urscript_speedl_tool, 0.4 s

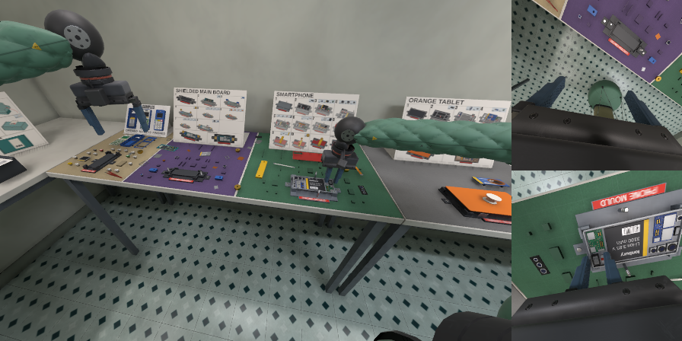R 300 443 511, 0 100 1, -99 0 16, 25. L -386 208 465, 0 100 0, 98 0 17, 110. Base. Camera 487, 0 61 79, 100 0 0

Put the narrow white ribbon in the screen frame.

speedl(in_tool([-0.087, 0.123, -0.045, -0.02, -0.09, -1.13]), a=5) # right
rq_move(223) # right
speedl(in_tool([0.000, 0.000, 0.000, 0.00, 0.00, 0.00]), a=5) # left
rq_move(0) # left
set_base([0.000, 0.000, 0.000])
